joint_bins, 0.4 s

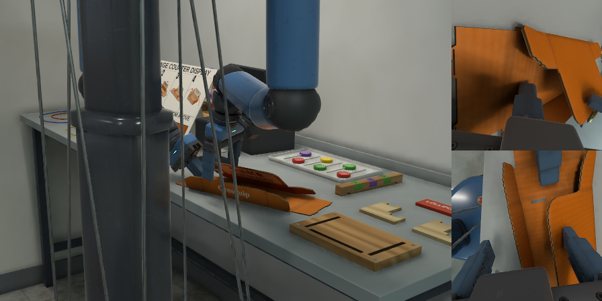R joints -51 -11 108 2 -84 -34, 283 46 74, 12 19 -98, 99 -9 10, 91. L joints 17 -9 83 46 -90 -27, 343 125 16, 2 -75 -66, -6 -66 75, 0. Torso joints 790. Base. Camera -890 -682 468, 83 50 -25, 52 -85 0

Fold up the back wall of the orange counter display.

156 150 133 128 103 101 244 128 128 127 128 128 128 0 128 128 128 128
